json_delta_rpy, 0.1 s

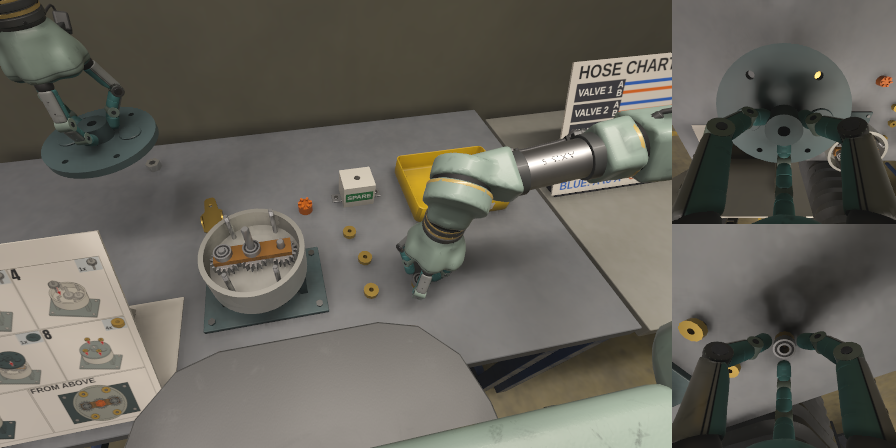R 357 -221 35, 0 0 -100, -87 -50 0, 34, tips 0 -25 147, 22 13 147, -21 12 147. L 589 274 260, 0 0 -100, 50 -87 0, 33, tips 0 25 145, 22 -12 146, -20 -12 146. Camera 101 -14 570, 60 -11 -79, -18 -98 0

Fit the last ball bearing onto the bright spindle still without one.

{"left": {"grip": 0.13}}
